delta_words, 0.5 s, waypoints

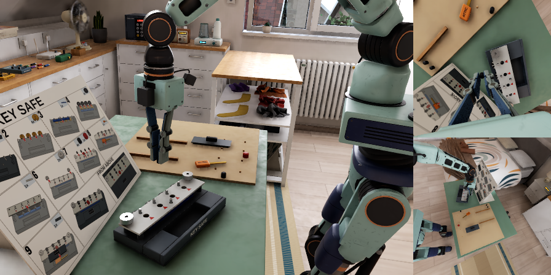R -94 357 723, 0 100 0, 81 0 -58, 13. Base. Camera 476, 2 40 92, 100 -5 0

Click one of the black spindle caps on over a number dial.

R right 24 near 67 ccw 4 close 6
